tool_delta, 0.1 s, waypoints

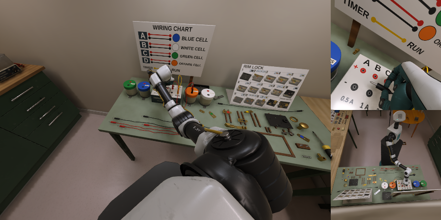R 1 544 669, -6 100 2, 30 0 95, 0, tips 18 34 107, 19 54 109, 7 45 63, -10 41 57, -22 42 51. Base. Head -38 50. Camera 657, 0 77 64, 100 0 0

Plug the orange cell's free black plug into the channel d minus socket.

R502500487500500500499t502516490i504483488m500500500r500502499l500500500 E501500
